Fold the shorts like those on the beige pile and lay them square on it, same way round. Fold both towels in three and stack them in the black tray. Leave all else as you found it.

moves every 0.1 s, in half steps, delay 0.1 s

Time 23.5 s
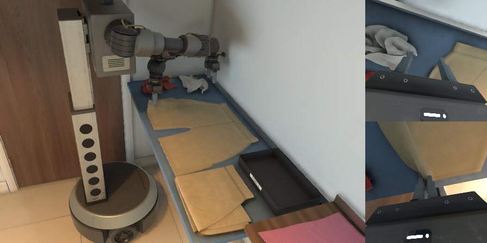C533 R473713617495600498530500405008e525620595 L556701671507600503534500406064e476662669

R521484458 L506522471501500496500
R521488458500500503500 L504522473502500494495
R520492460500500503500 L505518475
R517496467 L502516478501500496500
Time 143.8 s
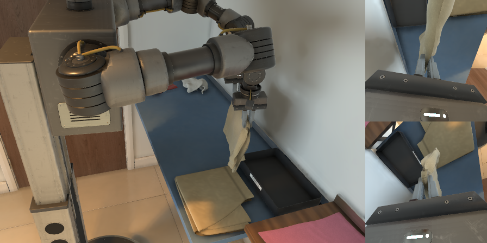C533 R566651478510600502400510498010e542559423 L564652529511599502401511498008e511559561

R541502456501486493500 L516502451501488493500
R541500456501486493500 L515502453499486492500
R541502456499486492500 L516502451499486492500
R540502458502486491500 L516502451501486493500
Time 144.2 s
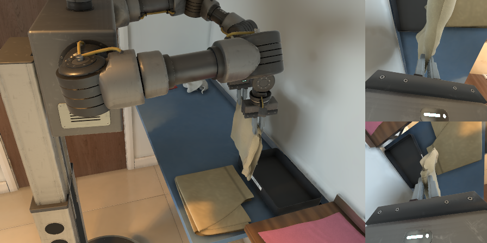C533 R574652469514599503402514489010e544559415 L568652520515599503402515490008e515561555

R541502456502488491500 L518502453501486493500
R542500454501486493500 L516502451502486491500
R541502456501486493500e505490465 L516502451502486491500
R540500458501486493500e505492463 L516500451501486493500
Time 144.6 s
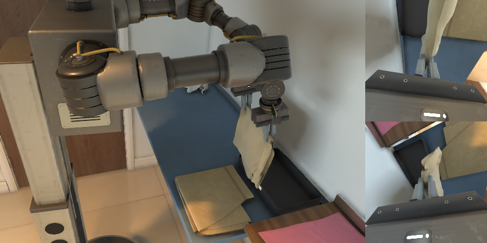C533 R582653461519598505404520480010e546559407 L572653511519598505404520480008e518563547

R533500462501488493500e505498465 L516500459501488493500
R529500467501490493500e504498470 L513500464501490493500
R523502475499492494500 L509500474499492494500
R517500483 L505500481500494497500
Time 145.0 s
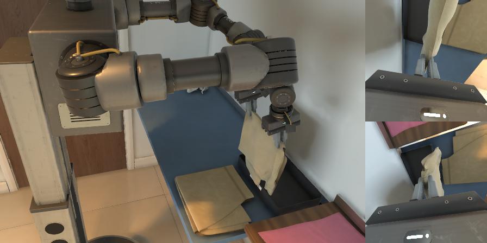C533 R590653453523597507407524472010e547558400 L575653502523597508407524472008e520565538

R509500492500498497500 L502500491
hold
R498498499 L499498502500500497500
hold
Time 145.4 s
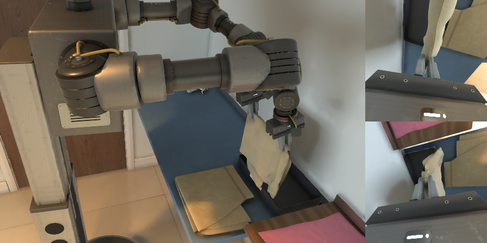C533 R592654451525597508408526469010e547558398 L576654499524597508408525470008e521565536

hold
hold
hold
hold
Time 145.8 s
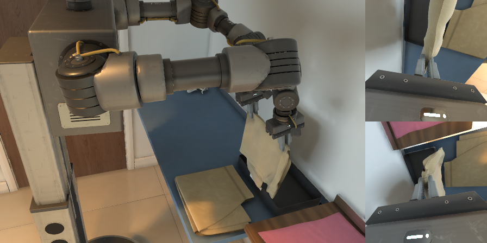C533 R592653451525597508408526469010e547558398 L576653499525597508408526470008e521565536

hold
hold
hold
hold
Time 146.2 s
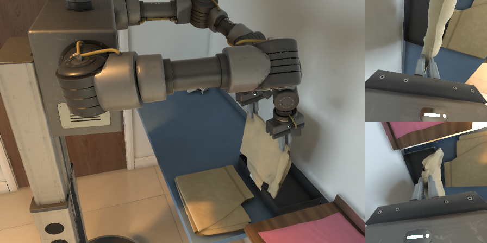C533 R592653451525597508408526469010e547558398 L576653499525597508408526470008e521565536

hold
hold
hold
hold
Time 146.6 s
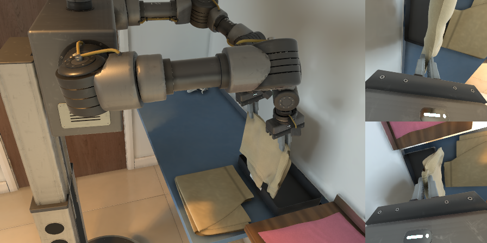C533 R592653451525597508408526469010e547558398 L576653499525597508408526470008e521565536

hold
hold
hold
hold
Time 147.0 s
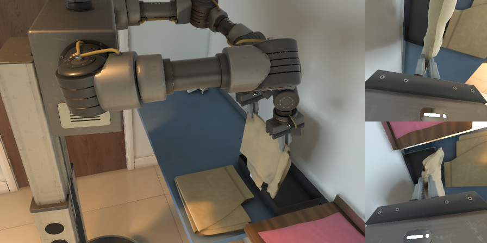C533 R592653451525597508408526469010e547558398 L576653499525597508408526470008e521565536

R500506500 L500506500
R499514502 L500514500
R497524500501500498500 L500522500501498498500
R499530502 L500528500
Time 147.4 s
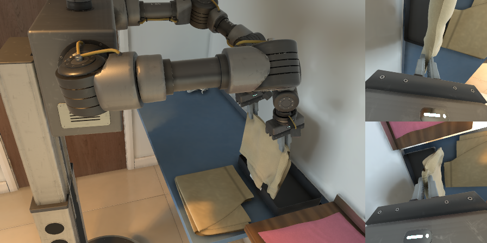C533 R592655451525597508408526469010e547559398 L576655499525597508408526470008e521566536

R498536499 L497536500e501520496
R496542499501500498500 L496542499500500497500e504522495
R494546498503500497500 L494544498501500496500
R493546499503500497500 L493546499
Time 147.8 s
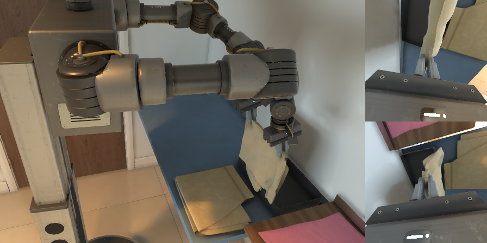C533 R591662451526596508409527469010e548564398 L575662500526596509409527469008e521570535

R491544498503500497500 L491544498501500496500
R488544498501500496500 L488544496501500496500
R484544495502500494500 L484542495502500494500
R478540492e499536479 L478542492
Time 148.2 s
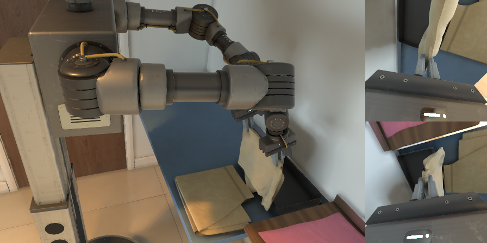C533 R590671450528596510409529470010e548571398 L574671499528596509409529470008e521576535

R472534490502500494500e500534472 L474536491502500494500
R469532488502500494500e499528479 L469532488502500494500
R464528487502500494500 L463528485502500494500
R462518487502500494500 L463520485501498493500
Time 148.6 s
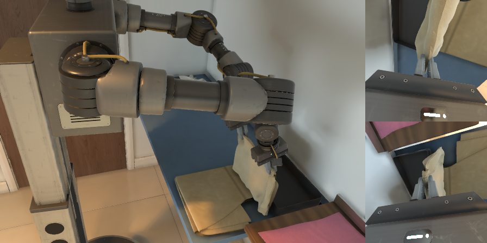C533 R585679449531594511410533470010e548577393 L569679497531594511410533470008e520582535

R457520486502500494500 L460520486501500493500
R457520486502500494500 L459518487502500494500
R460520483502500494500 L459518484503500493500
R461518484502500494500 L461518484503500493500
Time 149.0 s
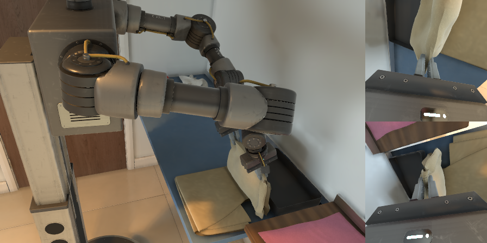C533 R577683446535593512412537471010e548580389 L561683495535593512412537470008e520585535

R460520486502500494500 L461520484502500494500
R460520486502500494500 L460520486502500494500
R460520486502500494500 L459520487502500494500e500516484
R460520486502500494500 L459522487502500494500
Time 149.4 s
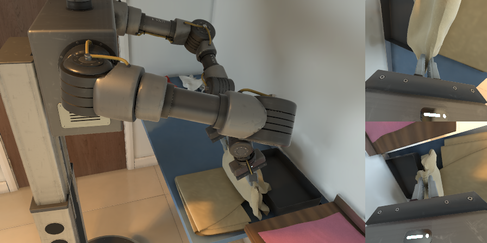C533 R569687443539591514414541471010e547584385 L553687491539591513414541471008e519590533

R460522486502500494500e490538477 L463522485502500494500
R463524485502500494500e489540476 L463524485502500494500
R463526485502500494500 L463524485502500494500
R463526485 L463526485502500494500
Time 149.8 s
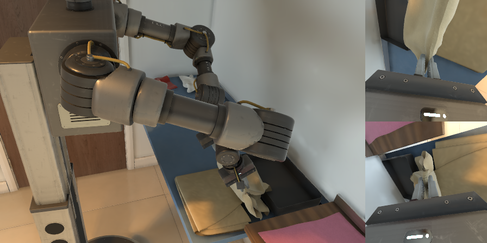C533 R562692440543589515415545472010e545590380 L546692489543589515415545472008e519594529

R463526488501500496500 L463526488502500494500
R463526488501500496500 L463526488502500494500
R462526487502500494500e487536481 L463526485502500494500
R463526485502500494500e480546471 L463526485502500494500
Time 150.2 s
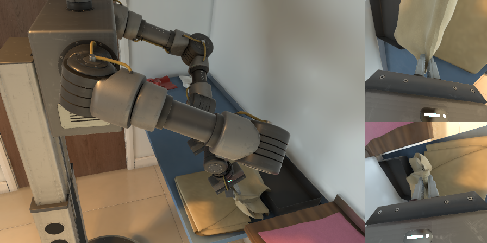C533 R555697438546588516417548472010e544596378 L539697486546587516417549472008e517600525

R463528485502500494500e479546472 L463528485502500494500
R464528487503500493500e477544474 L464528487502500494500
R465528489503500493500e477542474 L465528489503500493500
R465528489503500493500e480536481 L465528489502500491500
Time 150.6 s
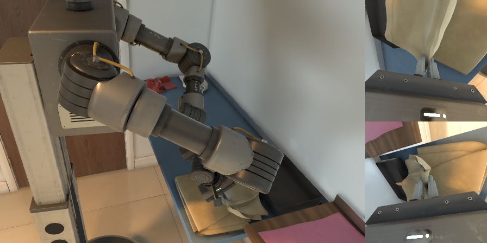C533 R547703435549585517419552473010e540605373 L531703483549585517419552473008e515607519

R466526488502500494500e483528486 L464526487502500491500
R464526487502500494500e484528492 L464528487502500494500
R463526488503500493500e486526499 L463526485502500494500
R462524487503500493500e490522510 L464524487503500493500
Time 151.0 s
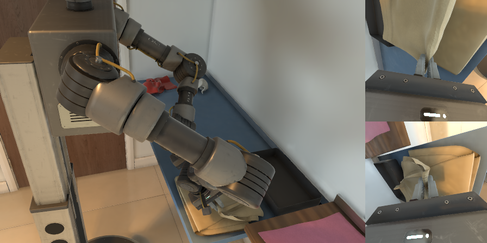C533 R541708433553583518421556474010e536612370 L524708481553583518422556474008e511615513

R466520488502500494500e493518518 L468520489503500493500
R472516490502500494500e495516522 L472518490502500494500e481524466
R479514494501500496500e495514519 L478514492501500496500e488512467
R484510495501500496500e497512516 L482510493e492502468
